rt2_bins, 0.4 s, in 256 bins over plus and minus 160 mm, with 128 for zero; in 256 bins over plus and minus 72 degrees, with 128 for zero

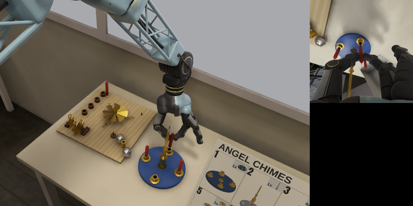R 631 -475 115, -25 -10 -96, 18 -98 6, 6, tips 0 -16 175, 30 94 176, 0 13 178, -30 95 176. Camera 24 -406 852, 72 1 -70, 10 -99 9

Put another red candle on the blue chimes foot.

0 128 128 116 127 128 128 255 128 128 128 128 128 128 128 128 128 128 128 128
